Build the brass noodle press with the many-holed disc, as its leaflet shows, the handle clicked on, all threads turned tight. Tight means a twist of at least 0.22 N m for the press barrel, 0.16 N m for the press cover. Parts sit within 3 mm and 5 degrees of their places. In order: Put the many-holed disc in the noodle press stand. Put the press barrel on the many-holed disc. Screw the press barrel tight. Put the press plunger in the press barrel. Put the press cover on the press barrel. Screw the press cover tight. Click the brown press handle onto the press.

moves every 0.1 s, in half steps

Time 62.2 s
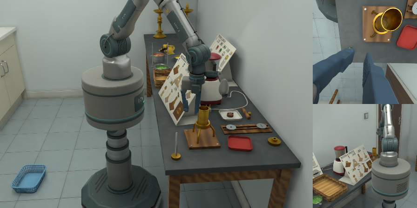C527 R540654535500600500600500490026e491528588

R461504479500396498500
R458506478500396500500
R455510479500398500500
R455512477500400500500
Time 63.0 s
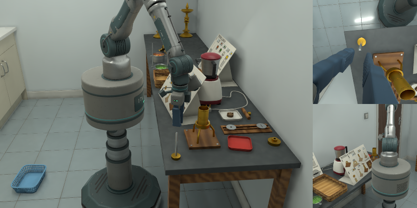C527 R523662525500600500525499597026e484530580

R494522500500478500500
R499508502
hold
hold
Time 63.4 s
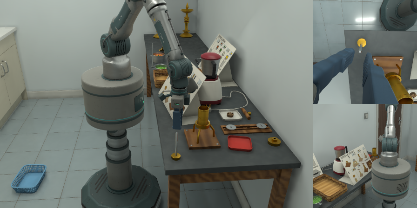C527 R523664525500600501519499598026e485531579

hold
R497516496
R494534493498500500500
R494546493
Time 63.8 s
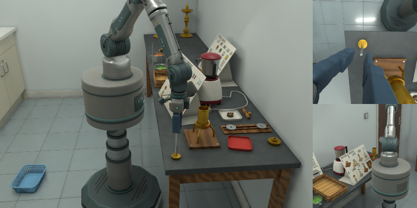C527 R522668524500600500519500598026e486534576

R496544499
R498538500
R498530500
R498522498
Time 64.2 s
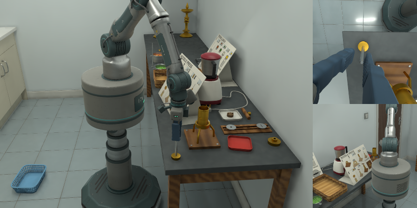C527 R522678523500600500519500598026e488539572

R498514498
hold
R498500502
R498498502500500500474
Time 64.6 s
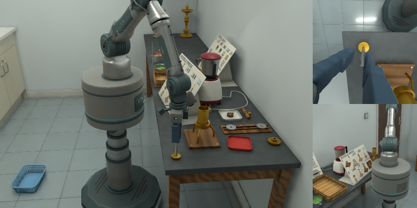C527 R522680523500600500519500598026e489540571

hold
hold
hold
hold
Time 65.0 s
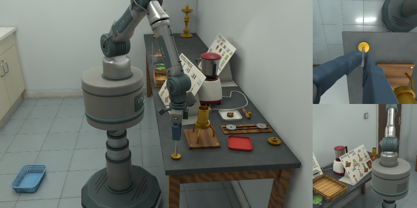C527 R522680523500600500519500598009e489540571

hold
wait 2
R498468502
R500436502500496500500
R502410508500472500500
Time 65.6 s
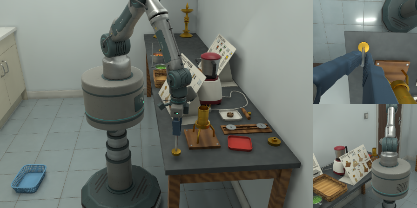C527 R522671523500600500515500599009e487537574

R507400513500444500500
R517400524500422500500
R528406534500410500500
R537416543500404500500
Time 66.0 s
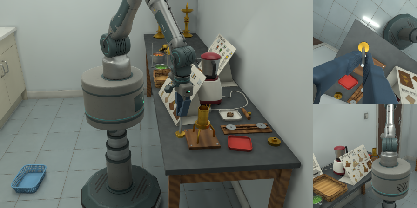C527 R526651529500600500456500590009e483526585

R542420548500402500500
R548426552500402500500
R550432555501404499500
R554438557502404499500
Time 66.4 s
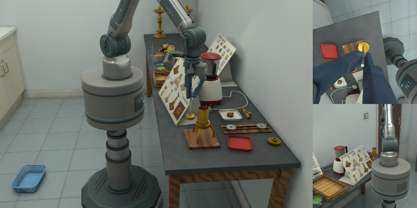C527 R537636540500600500407500536009e482520596

R555444560500406500500
R557454560499410498500
R555466561500414498500
R549484553500424498500
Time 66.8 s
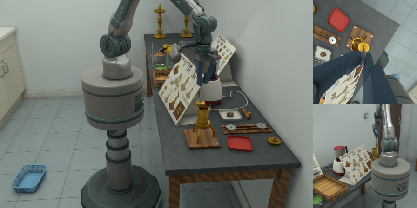C527 R549628553500600499405500469009e484517604

R541502543500436498500
R524520526500456500500
R508526511500474500500
R500516504
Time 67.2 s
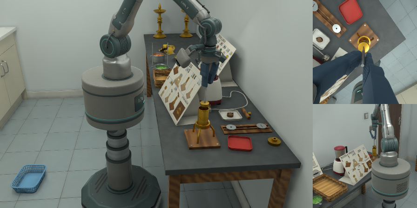C527 R554632557500600500418500443009e488519605

R498500503501498498500
hold
R499496502
R499498502
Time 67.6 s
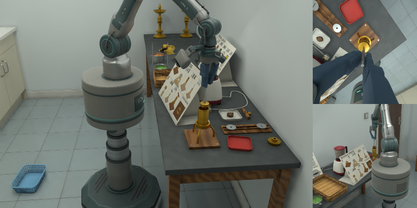C527 R554632558500600500418500443009e488519605

R497506501
R494514501
R496518502
R498520503
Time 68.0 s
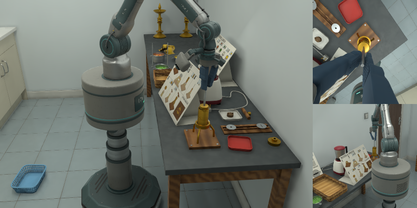C527 R554636557500600500418500443009e489520604

R498534503
R499548502
R499558502
R498558503
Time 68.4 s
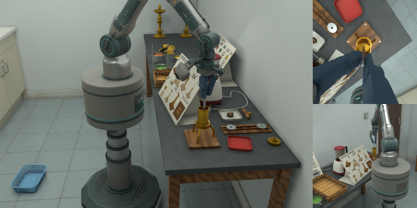C527 R554648557500600500418500443009e493523601

R498550503
R498538503
R498528503
R499516502
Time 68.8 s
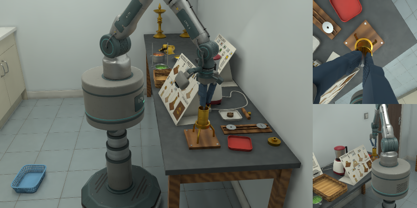C527 R554657557500600500418500443009e497527598

R498506503
hold
R499502502
hold
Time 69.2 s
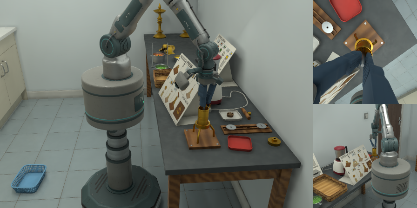C527 R554657557500600500418500443009e498527598

R499502502500500500515
hold
hold
hold
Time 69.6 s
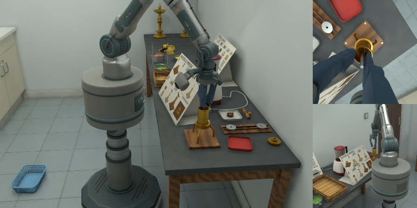C527 R554657557500600500418500443023e498528597

hold
hold
R496492502
R496468499
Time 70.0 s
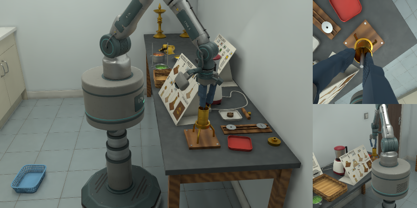C527 R554657557500600500418500443024e498527598

R495440497500506500540
R502430494500534500540
R512434489499566502540
R527452480499588502534
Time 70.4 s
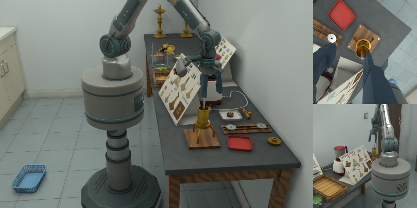C527 R555642555500600499403500474064e493523601

R535468474500600500500
R539482470500604500500
R543488466500606500500
R543496467500606500500
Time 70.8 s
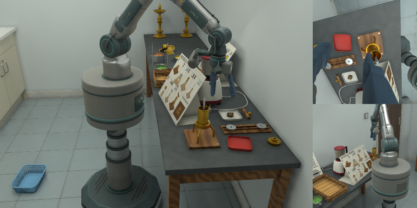C527 R565639548500600500414500551072e497527597

R542500467500604500500
R540508470499602498500
R537516474499596499500
R525520482498580499500
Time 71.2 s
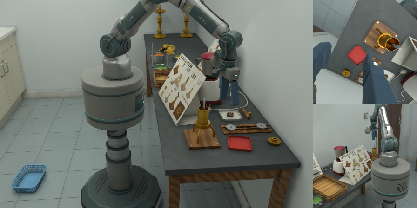C527 R573642541499600500471500596072e504535592

R512518492498560499500
R502508498498532498500
R500500502
hold
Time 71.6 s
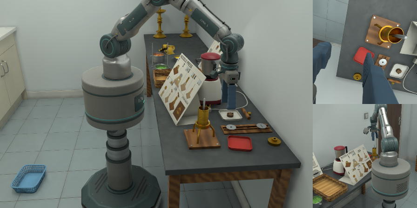C527 R574644540500600500492500600072e506537591

hold
R500498502500500500500 B500499501
B501493508
B504483521
